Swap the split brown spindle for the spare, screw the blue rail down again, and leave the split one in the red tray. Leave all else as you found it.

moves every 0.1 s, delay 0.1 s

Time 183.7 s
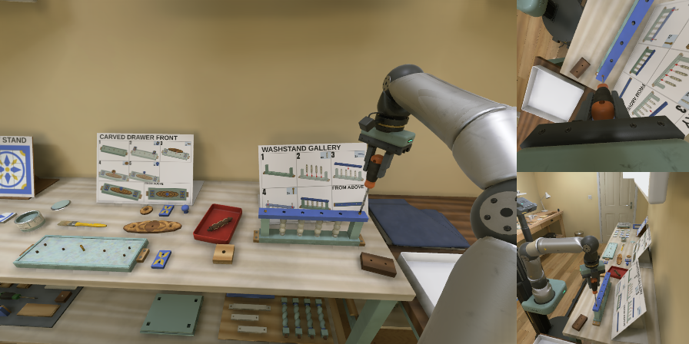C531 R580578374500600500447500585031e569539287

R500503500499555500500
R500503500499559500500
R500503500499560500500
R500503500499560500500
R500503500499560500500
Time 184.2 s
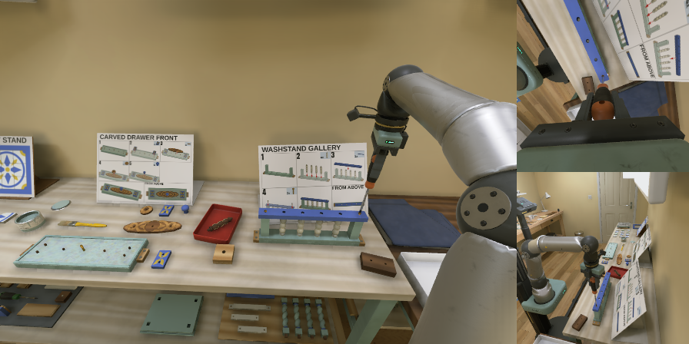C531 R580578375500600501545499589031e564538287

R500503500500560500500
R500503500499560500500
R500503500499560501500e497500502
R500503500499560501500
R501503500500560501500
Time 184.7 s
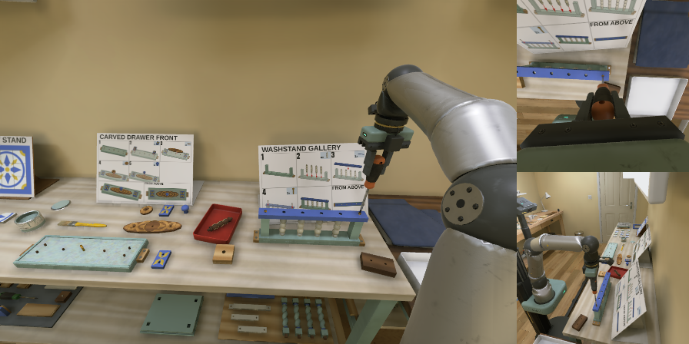C531 R580578375500600501600500498031e560537288

R500503500499560500500
R500503500499560500500
R500503500500560501500
R500503499500560501500
R500503500499560500500
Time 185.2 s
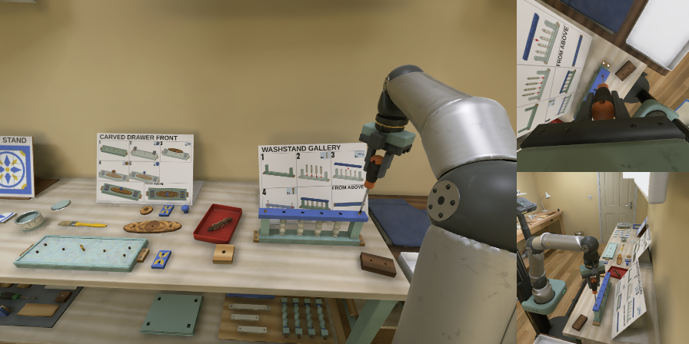C531 R580578375500600501541501409031e557536289

R500503500499560500500
R500503500500560501500
R500503500500560500500e497500500
R499503500499559500500
R500503500500556501500
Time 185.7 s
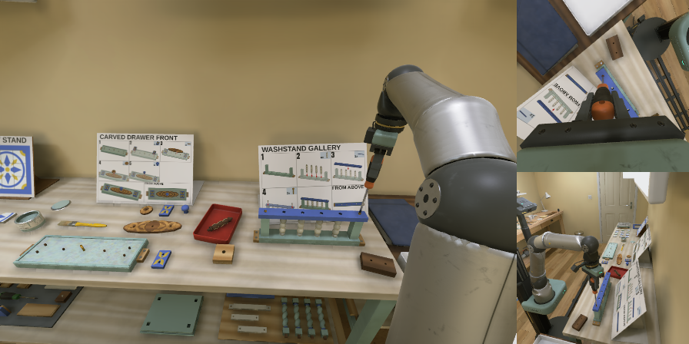C531 R580578374500600500436500423031e554536289

R500503500500535500500
R500503500499513500500
hold
R500503500
R500502500
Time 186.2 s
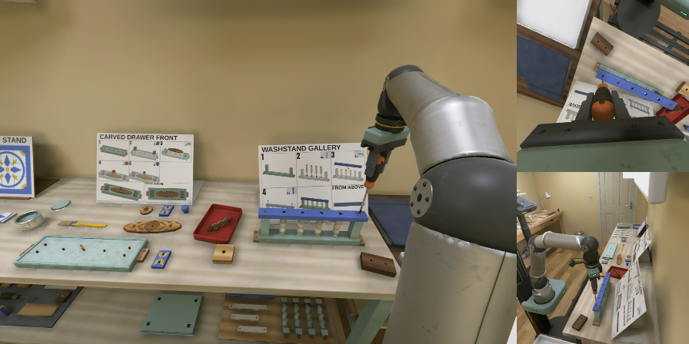C531 R580578374500600500410500456031e552536290

R500499500
R500496500500497500500
R500495500500476500500
R500497500500453500500
R501499500500443500500
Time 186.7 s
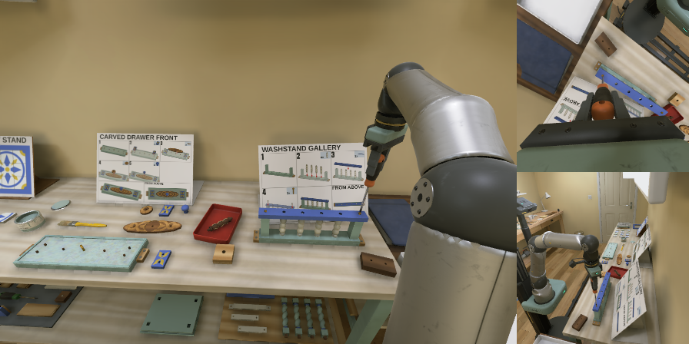C531 R580577374500600500424500434031e553536290

R500499500500442500500
R500499500500442500500
R500500500500442500500
R500500500500441500500e509501498
R500500500500441500500
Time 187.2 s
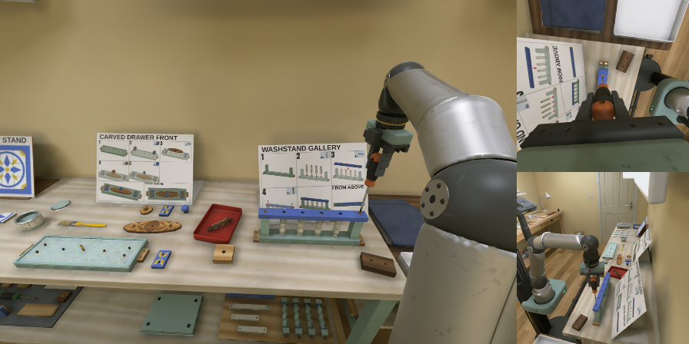C531 R580577374500600500526500403031e555536289

R500500500500442500500
R499500500500442500500
R500500500499442500500
R500500500499442500500
R499500500500441500500
